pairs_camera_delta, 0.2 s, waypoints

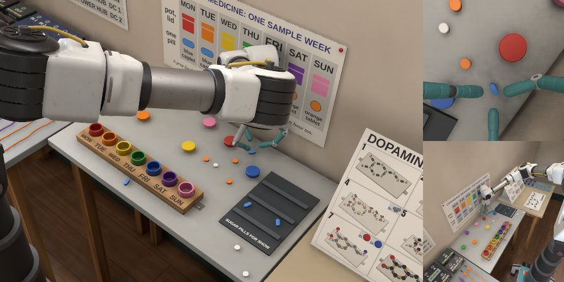R 112 28 1431, -2 73 68, 64 -51 57, 30, tips 0 -22 167, 19 10 168, -18 10 168. Base. Camera 1805, 2 -73 -68

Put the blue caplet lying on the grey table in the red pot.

position x=+1 y=+10 z=+8 grip=+1 thumb thumb_x=+0 thumb_y=+0 thumb_z=+0 index index_x=+0 index_y=+0 index_z=+0 middle middle_x=+0 middle_y=+0 middle_z=-1 | base forward=+0 left=+0 turn_left=+0.0
